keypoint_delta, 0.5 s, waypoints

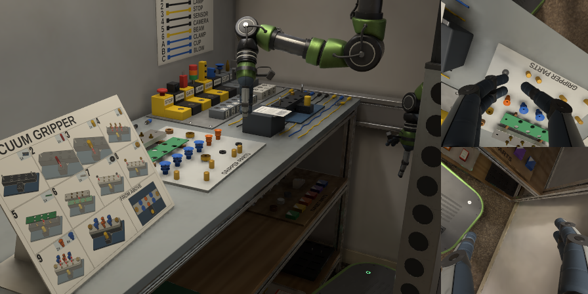R 668 719 1811, -15 87 48, -4 -49 87, 126, tips 0 -75 146, 12 74 147, -12 74 147. L 79 448 1507, 1 100 6, -9 6 -99, 20, tips 0 19 146, 12 -18 147, -12 -18 147. Base. Camera 1440, 0 35 94, 100 -1 0

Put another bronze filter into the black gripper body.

R500500501499499499499500499t500500500i500500500m500500500 L486558464507500504486501494t500500500i500500500m500500500 B500500500
